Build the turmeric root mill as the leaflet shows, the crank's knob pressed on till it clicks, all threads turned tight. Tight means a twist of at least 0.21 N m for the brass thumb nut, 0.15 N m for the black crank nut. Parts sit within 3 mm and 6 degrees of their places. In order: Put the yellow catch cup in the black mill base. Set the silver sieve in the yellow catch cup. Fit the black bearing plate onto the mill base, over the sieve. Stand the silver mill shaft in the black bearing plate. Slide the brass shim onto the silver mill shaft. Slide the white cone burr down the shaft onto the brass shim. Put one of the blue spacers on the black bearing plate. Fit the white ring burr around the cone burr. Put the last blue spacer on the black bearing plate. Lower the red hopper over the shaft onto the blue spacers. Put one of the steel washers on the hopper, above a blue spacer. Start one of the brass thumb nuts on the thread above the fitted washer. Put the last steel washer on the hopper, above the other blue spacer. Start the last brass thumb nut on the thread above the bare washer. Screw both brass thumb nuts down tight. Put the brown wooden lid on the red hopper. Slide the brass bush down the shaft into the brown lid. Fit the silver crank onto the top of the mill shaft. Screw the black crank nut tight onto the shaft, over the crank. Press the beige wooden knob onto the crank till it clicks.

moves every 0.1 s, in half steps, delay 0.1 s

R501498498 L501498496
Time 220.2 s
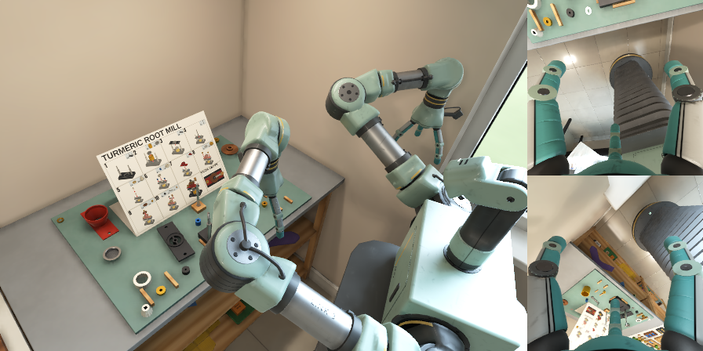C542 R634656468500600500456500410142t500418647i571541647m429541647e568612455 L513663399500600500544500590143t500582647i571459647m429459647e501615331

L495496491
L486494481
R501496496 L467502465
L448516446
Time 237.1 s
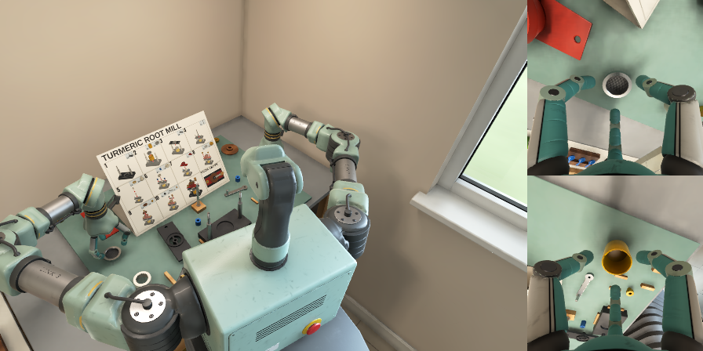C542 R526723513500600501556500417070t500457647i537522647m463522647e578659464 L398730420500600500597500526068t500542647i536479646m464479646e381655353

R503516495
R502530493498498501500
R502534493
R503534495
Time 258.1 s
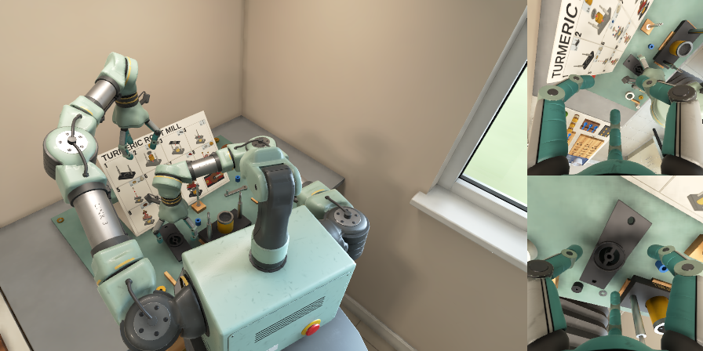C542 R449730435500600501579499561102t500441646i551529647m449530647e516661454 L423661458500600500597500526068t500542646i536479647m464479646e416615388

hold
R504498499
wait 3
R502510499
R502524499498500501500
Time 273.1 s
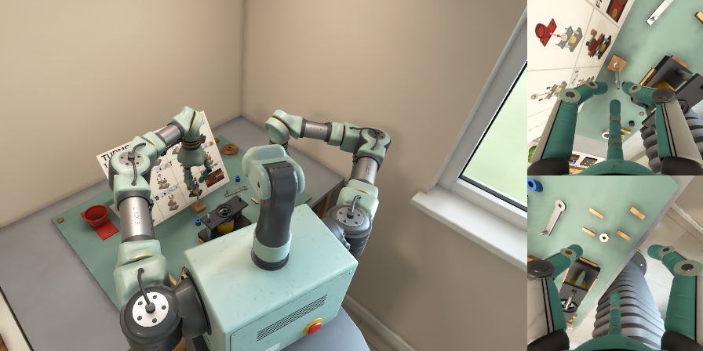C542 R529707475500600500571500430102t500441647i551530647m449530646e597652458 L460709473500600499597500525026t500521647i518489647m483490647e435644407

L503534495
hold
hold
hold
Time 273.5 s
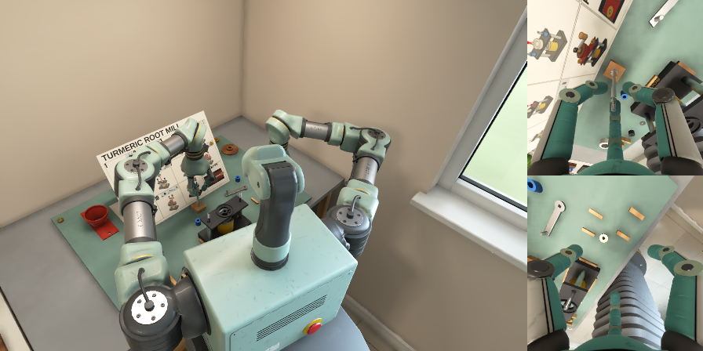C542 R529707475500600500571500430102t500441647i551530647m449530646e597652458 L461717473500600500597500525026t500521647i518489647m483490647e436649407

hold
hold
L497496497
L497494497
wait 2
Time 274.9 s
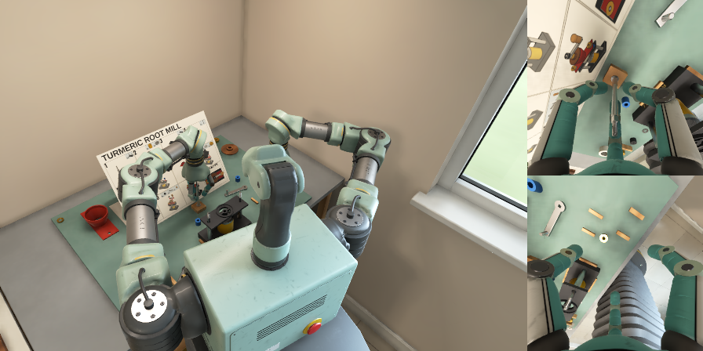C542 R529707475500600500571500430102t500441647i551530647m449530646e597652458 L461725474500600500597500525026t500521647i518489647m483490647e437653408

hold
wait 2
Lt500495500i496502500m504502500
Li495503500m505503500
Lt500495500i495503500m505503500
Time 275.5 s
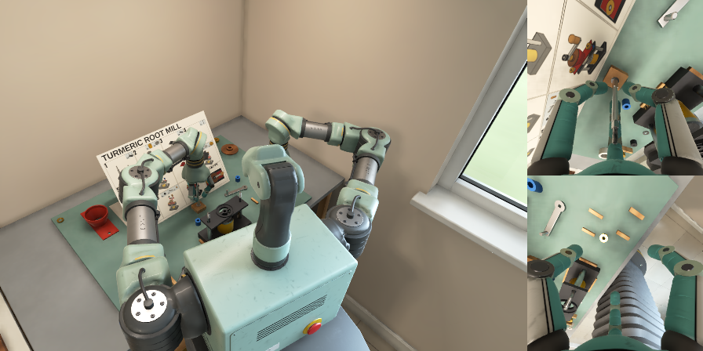C542 R529707475500600500571500430102t500441647i551530647m449530646e597652458 L461726474500600500597500525024t500520647i518490647m483490647e438655408

Lt500495500i495503500m505503500
Lt500495500i495503500m505503500
Lt500495500i495503500m505503500
Lt500495500i495503500m505503500
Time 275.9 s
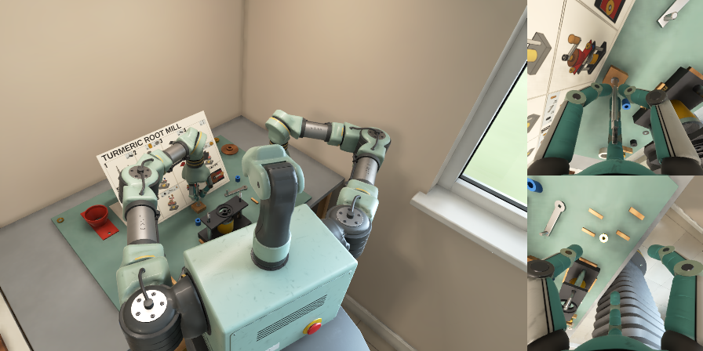C542 R529707475500600500571500430102t500441647i551530647m449530646e597652458 L461726474500600500597500525010t500513647i511493647m489494647e438655408

Lt500495499i494503499m506503499
Lt500497498i495503497m505503497
Lt500494496i491506493m509506493
Lt500490494i487508490m514508490
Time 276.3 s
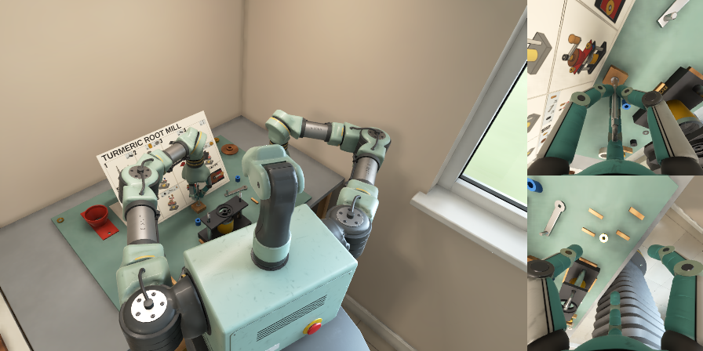C542 R529707475500600500571500430102t500441647i551530647m449530646e597652458 L461726474500600500597500525005t500510647i509495648m492495648e438654408

Li487507492m513507492
L500494494
L500482494
L498466494e502492501
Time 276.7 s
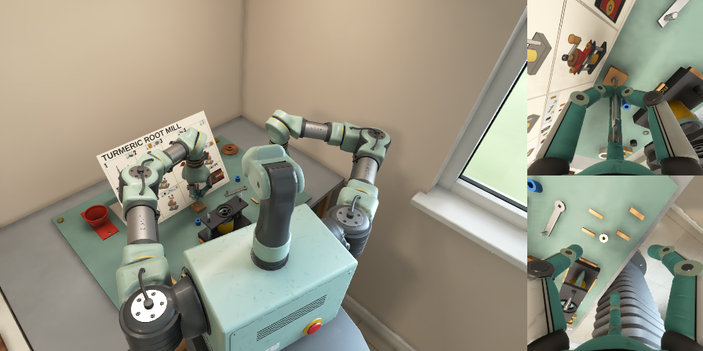C542 R529707475500600500571500430102t500441647i551530647m449530646e597652458 L461726474500600500597500525003t500510646i508495646m493496647e437655408

L501440496
L504418493
L515396481
L530386465
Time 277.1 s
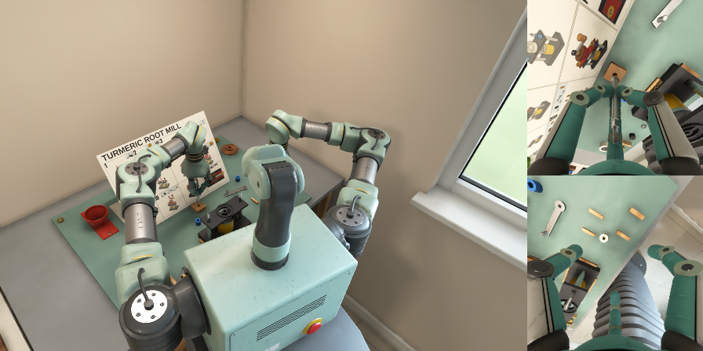C542 R529707475500600500571500430102t500441647i551530647m449530646e597652458 L461718474500600500597500525003t500510646i508495647m493496647e436650408

L550392442
L568408425
L583436410
L586456407499498498500
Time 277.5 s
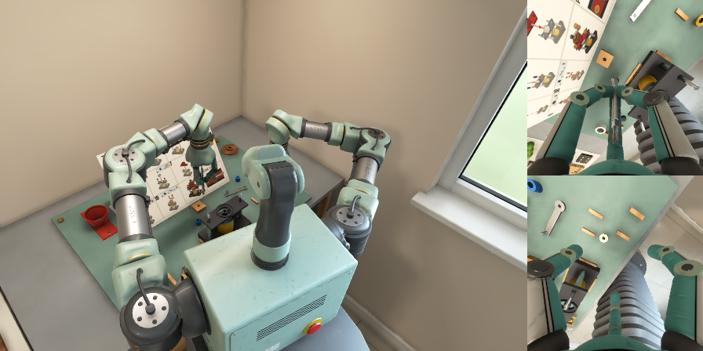C542 R529707475500600500571500430102t500441647i551530647m449530646e597652458 L469699466500600500597500525003t500510646i508495647m493496647e432637405

L580474415e499490498
L567482429e505500503
L548490447
L532496464
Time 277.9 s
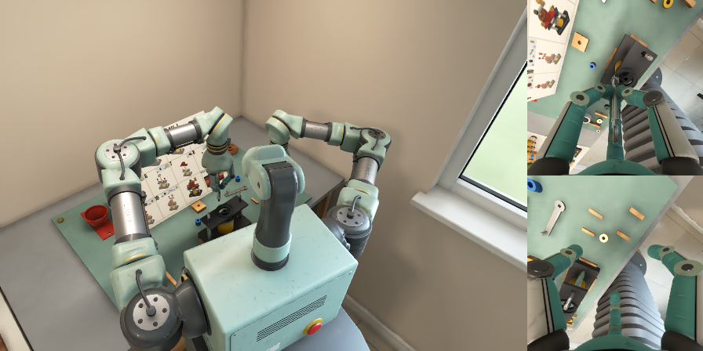C542 R529707475500600500571500430102t500441647i551530647m449530646e597652458 L483694452500600501597500526003t500510646i508495647m493496647e431633404

L515500479
hold
hold
hold
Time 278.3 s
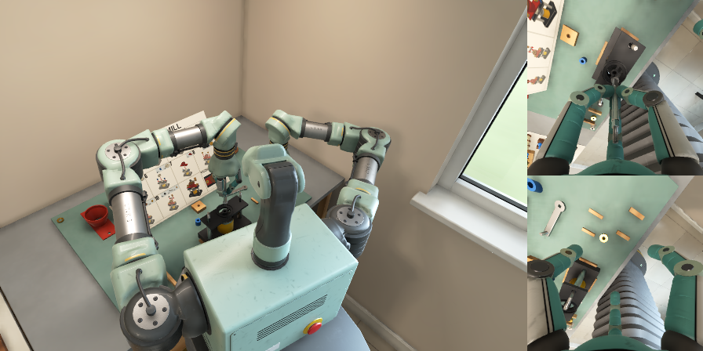C542 R529707475500600500571500430102t500441647i551530647m449530646e597651458 L487693447500600500597500526003t500510646i508495647m493496647e431633404

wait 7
L499508496
L499520498500502500500
L499528498
L499528498
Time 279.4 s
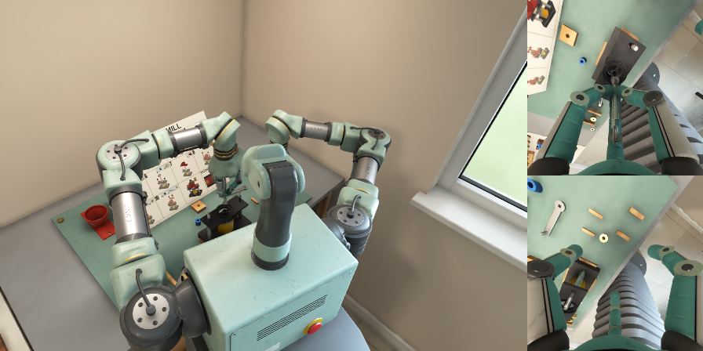C542 R529707475500600500571500430102t500441647i551530647m449530646e597651458 L487695448500600500597500525003t500510646i508495647m493496647e431635404

L499522496
L499518496
hold
hold
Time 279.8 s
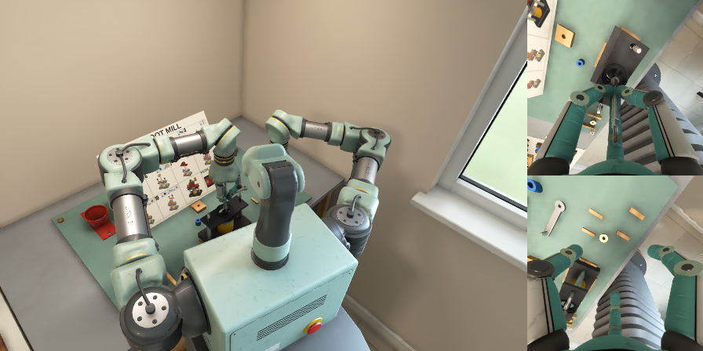C542 R529707475500600500571500430102t500441647i551530647m449530646e597651458 L487700448500600500597500525003t500510646i508495647m493496647e431638405

L499498496
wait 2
L499504498
L499510498
L499514496
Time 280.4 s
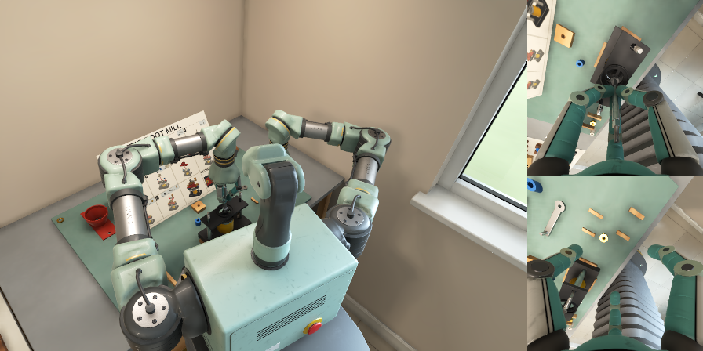C542 R529707475500600500571500430102t500441647i551530647m449530646e597651458 L487701448500600500597500525003t500510646i508495647m493496647e431638405

L499512496
hold
hold
hold
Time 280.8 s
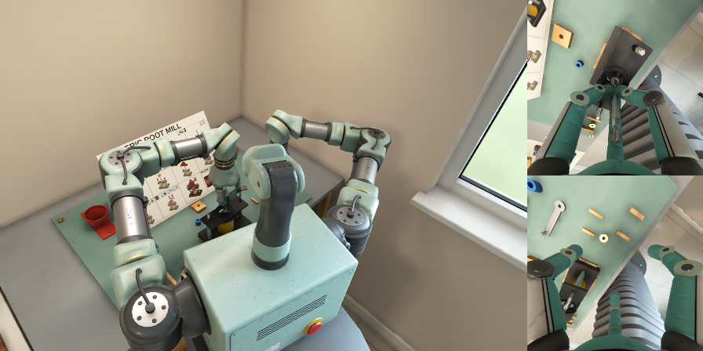C542 R529707475500600500571500430102t500441647i551530647m449530646e597651458 L487703448500600500597500525003t500510646i508495647m493496647e431640405

Lt500493497i491506495m509505495
Lt500498499i497502498m503502498
Lt500501500i501500500m499500500
Lt500502500i502499500m498499500
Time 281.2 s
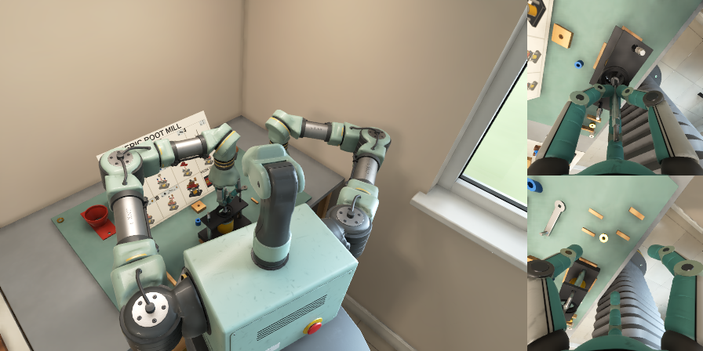C542 R529707475500600500571500430102t500441647i551530647m449530646e597651458 L487703448500600500597500525005t500511647i509495647m492495647e431640405

Lt500503500i502498500m497498500
Lt500504500i503498500m497498500
Lt500511500i510494500m489494500
Lt500517500i515491500m484491500
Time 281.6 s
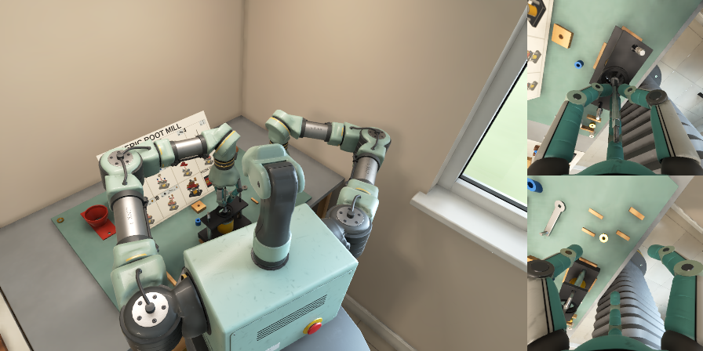C542 R529707475500600500571500430102t500441647i551530647m449530646e597651458 L487703448500600500597500525013t500515647i512493647m489494647e431640405

hold
hold
hold
hold
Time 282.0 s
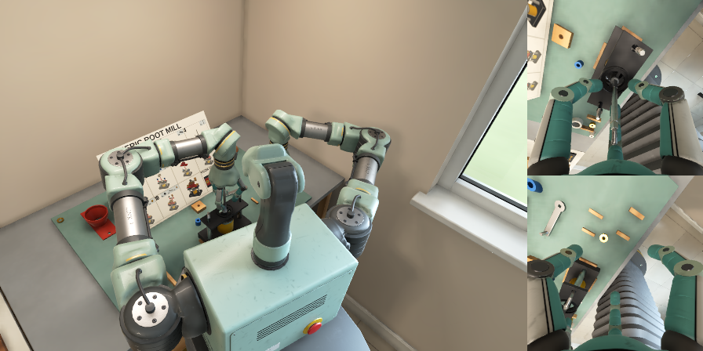C542 R529707475500600500571500430102t500441647i551530647m449530646e597651458 L487703448500600500597500525044t500531647i526485647m474485647e431640405

L499496496
L499482496
L499462496
L501430498501500502500
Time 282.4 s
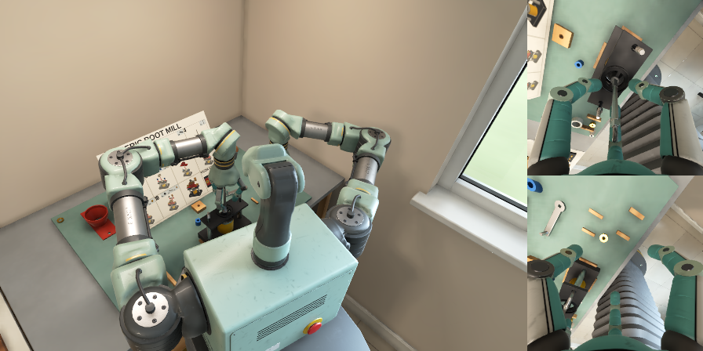C542 R529707475500600500571500430102t500441647i551530647m449530646e597651458 L487702448500600500597500525046t500531647i526485647m473485647e431640405

L496406495
L478388481500496500500
L450392464500488500500
L420422444500464500500e424462451
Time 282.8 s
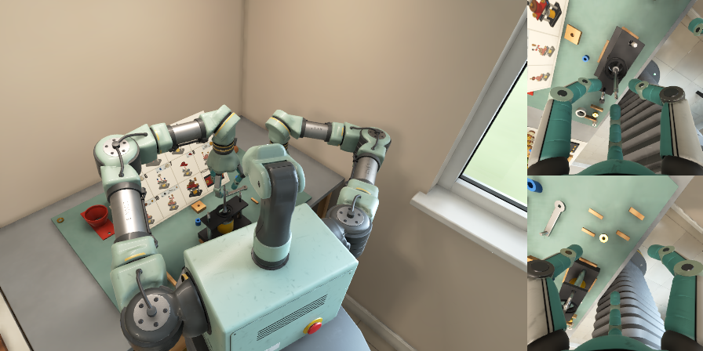C542 R529707475500600500571500430102t500441647i551530647m449530646e597651458 L486686446500600500597500526046t500531647i526485647m473485647e431629403

L398460431500440500500
L380490419500426500500
L372498415500426500500
L369500410500428500500
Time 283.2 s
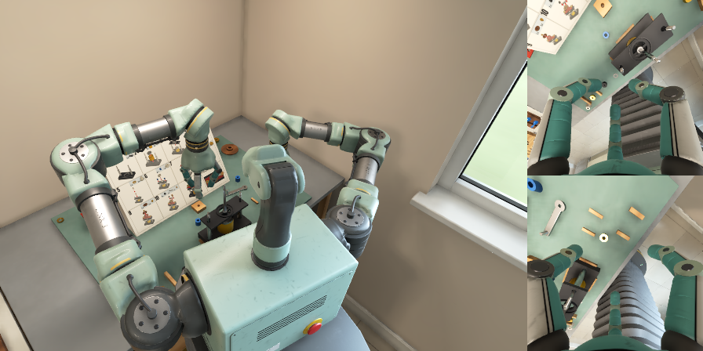C542 R528707475500600500571500430102t500441647i551530647m449530646e597652458 L468679435500600501582500557046t500531647i526485647m473485647e415625392

L369500410498430501500
L368502408498430501500
L367502411498430501500e406526381
L366502409500430500500
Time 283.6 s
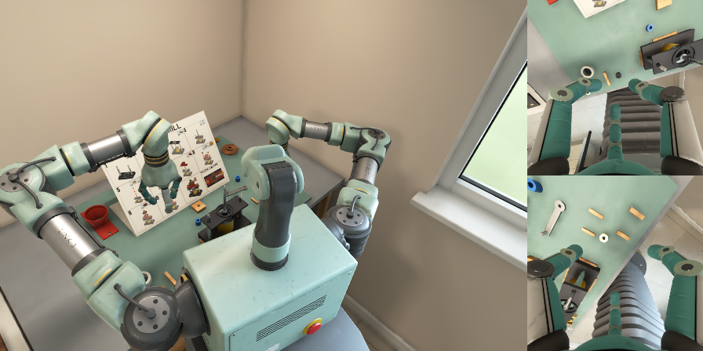C542 R529707475500600500571500430102t500441647i551530647m449530646e597652458 L445680419500600500551500586046t500531647i526485647m473485647e395628374

L365502411500430500500
L367500411500430500500
L367500411498428501500
L369500410498430501500
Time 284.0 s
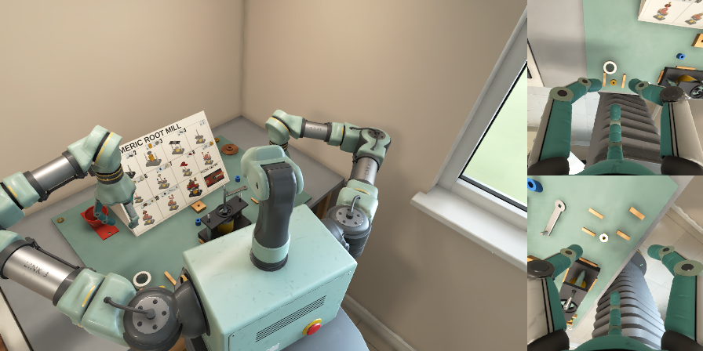C542 R528707474500600500571500430102t500441647i551530647m449530646e597652458 L421680403500600501510499600046t500531647i526485647m473485647e381632350

L369502410498430501500
L367502411501430502500
L367502411501430502500
L367500411501430502500
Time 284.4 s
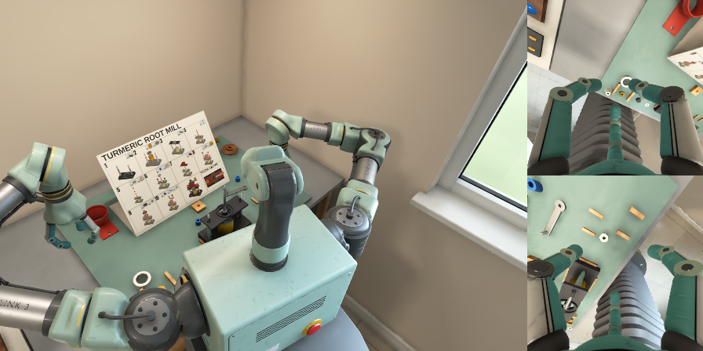C542 R528707474500600500571500430102t500441647i551530647m449530646e597652458 L398681387500600501467499594046t500531647i526485647m473485647e376636324

L369500412498430501500
L369500412498430501500
L369502412498430501500
L367500413501430502500
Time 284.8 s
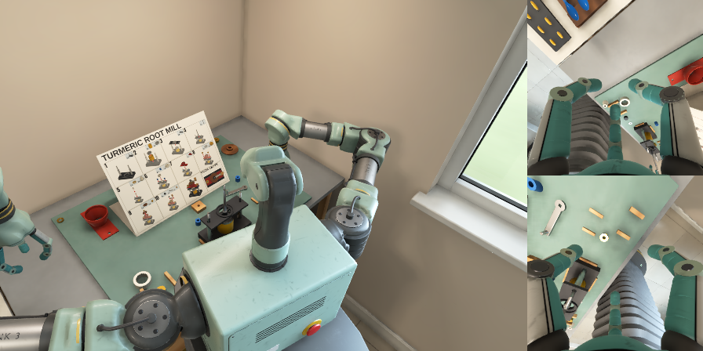C542 R528706474500600500571500430102t500441647i551530647m449530646e597652458 L374682372501600500430500572046t500531647i526485647m473485647e377640305

L369500412501430502500
L369500412499430502500
L369500412499430502500
L370500414499430502500
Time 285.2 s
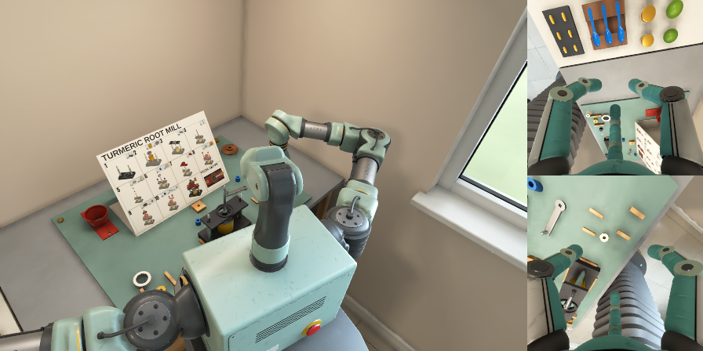C542 R528706474500600500571500430102t500441647i551530647m449530646e597652458 L351682356501600501407500536046t500531647i526485647m473485647e379644294

L373500417499432502500
L388500426499440502500
L406498437499448502500
L431496453499462502500
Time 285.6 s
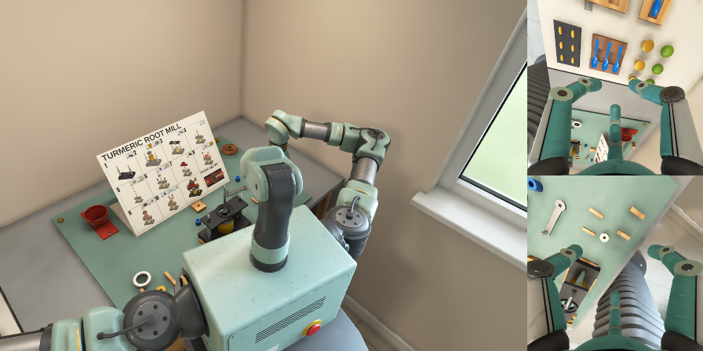C542 R528706474500600500571500430102t500441647i551530647m449530646e597652458 L329683341500600500400500497046t500531647i526485647m473485647e379644294

L452496470499474502500
L477496484
L492496494
L502494499501500502500
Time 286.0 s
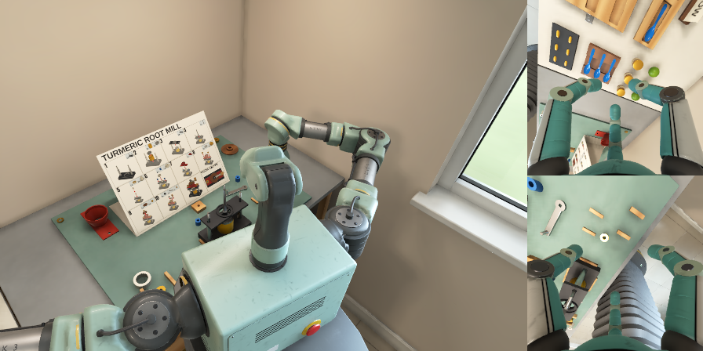C542 R528707474500600500571500430102t500441647i551530647m449530646e597652458 L321683336500600500402500482046t500531647i526485647m473485647e378642298

hold
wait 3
L504496501
L507496502
L507496502
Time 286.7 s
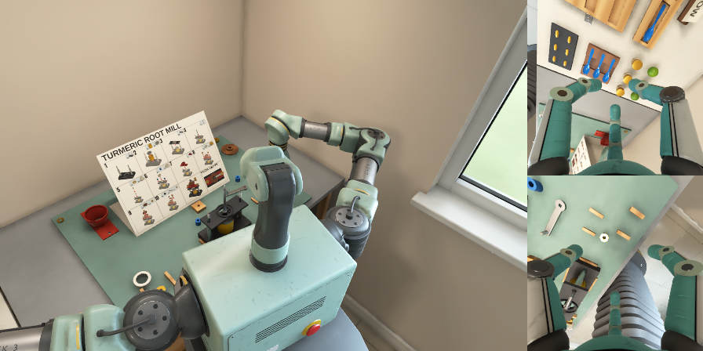C542 R528706474500600500571500430102t500441647i551530647m449530646e597652458 L321683336499600500402499482046t500531647i526485647m473485647e378642298

hold
hold
hold
B500501497
B498503489
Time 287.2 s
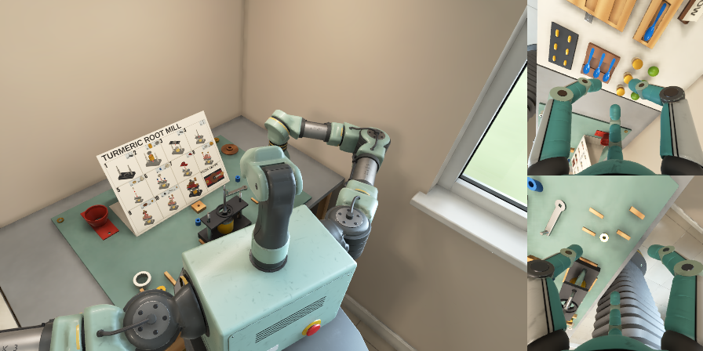C542 R528706474500600500571500430102t500441647i551530647m449530646e597652458 L321683336499600500402499482046t500531647i526485647m473485647e378643298

B496506477
B493508464
L503496497 B492511453
B490514443
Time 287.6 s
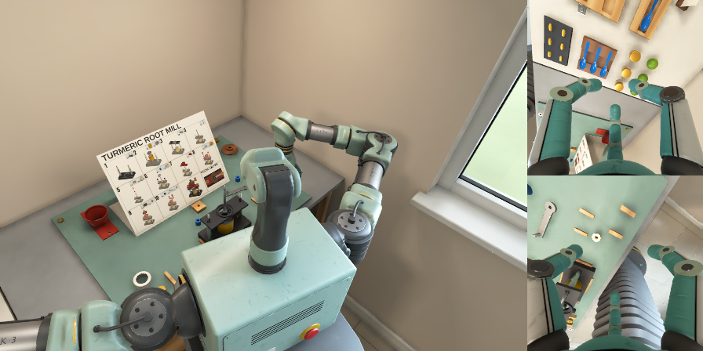C542 R535707472501600500567500426102t500441647i551530647m449530646e602652452 L320683345499600500401499487046t500531647i526485647m473485647e375643303

B489517435
B488518427
B487519422
B487520417
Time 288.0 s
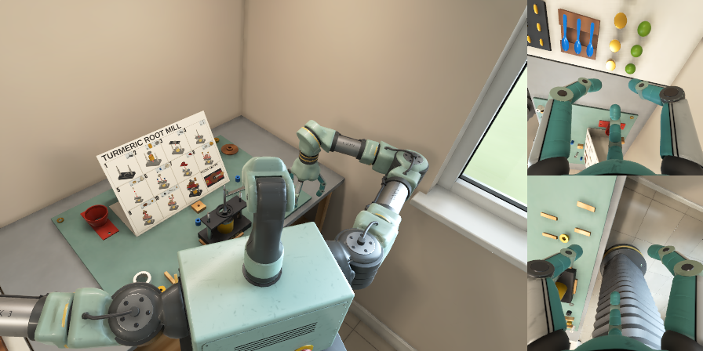C542 R554706460500600500553500415102t500441647i551530647m449530646e617652429 L321683373499600500400499505046t500531647i526485647m473485647e368643322

B486521415
B486521414
B486521416
B487520420
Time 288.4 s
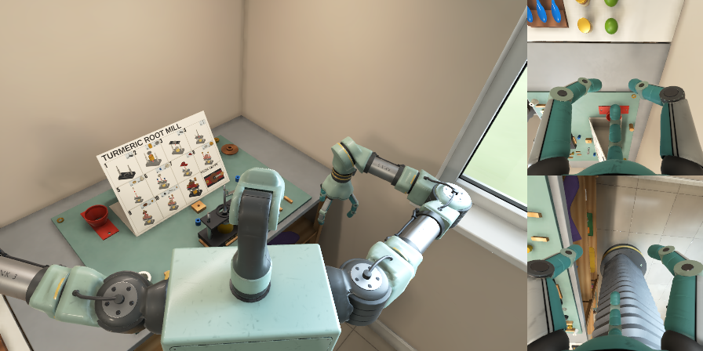C542 R576707440500600500532500405102t500441647i551530647m449530646e630652394 L330683409499600500404499528046t500531647i526485647m473485647e363643349

B488519425
B489517432
B490515439
B491512449
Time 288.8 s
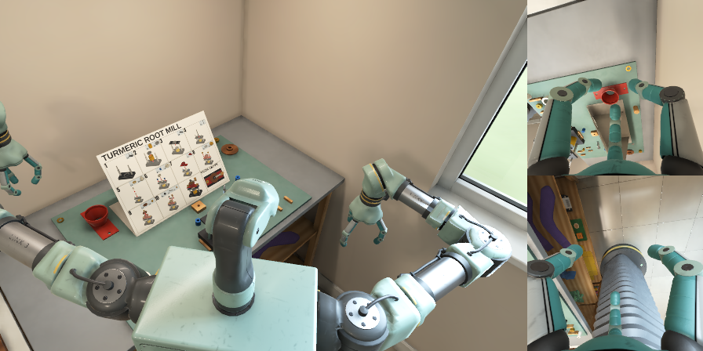C542 R592706417500600500511500401102t500441647i551530647m449530646e635652362 L344683440500600500412499547046t500531647i526485647m473485647e364642374

B493510459
B495507472
B497504484
hold
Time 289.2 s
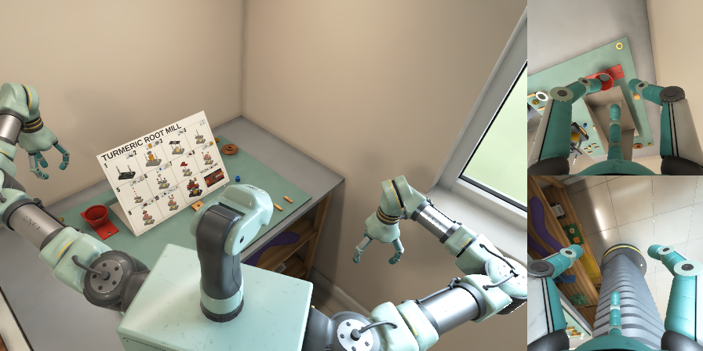C542 R599706403500600500499500400102t500441647i551530647m449530646e635652343 L355683455499600500418499558046t500531647i526485647m473485647e367642388

hold
hold
hold
hold
